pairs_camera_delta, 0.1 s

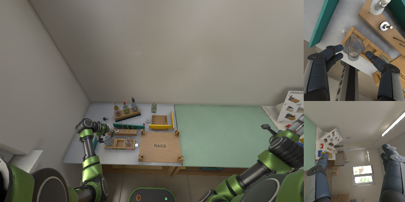R 634 108 519, 81 -47 36, -3 -65 -76, 126, tips 0 -75 146, 12 74 147, -12 74 147. L -338 279 876, 0 69 73, 86 -37 35, 53, tips 0 36 145, 12 -35 147, -12 -35 146. Base. Camera 969, 0 -66 -75

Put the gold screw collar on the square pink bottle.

R: position x=+0 y=+0 z=+0 index index_x=+0 index_y=+0 index_z=+0 middle middle_x=+0 middle_y=+0 middle_z=+0 | L: position x=-1 y=-9 z=-8 grip=+1 thumb thumb_x=+0 thumb_y=+0 thumb_z=+0 index index_x=+0 index_y=+0 index_z=+0 middle middle_x=+0 middle_y=-1 middle_z=+0 | base forward=+0 left=+0 turn_left=+0.0
